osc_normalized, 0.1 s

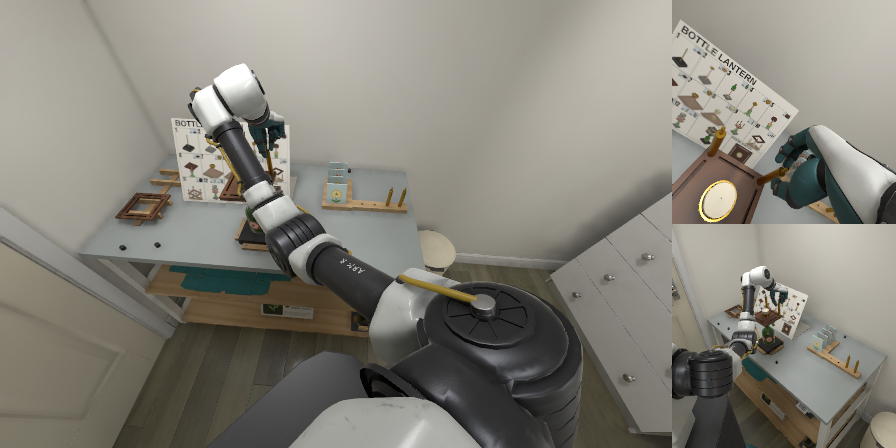R 652 -311 1027, 3 -1 -100, 71 -70 3, 20, tips 16 30 124, 24 65 126, 6 64 125, -10 40 66, -21 39 59. Base. Head -41 46. Camera 86 -56 1400, 47 -46 -75, -66 -75 4

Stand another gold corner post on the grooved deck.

[0.001, 0.005, 0.062, 0.000, 0.000, 0.000, 0.58, 0.000, 0.000, 0.000, 0.000, 0.000, 0.000, 0.000, 0.000, 0.000, 0.000, 0.000, 0.000, 0.000, 0.000, 0.000, 0.000, 0.000, 0.000, 0.000, 0.000]
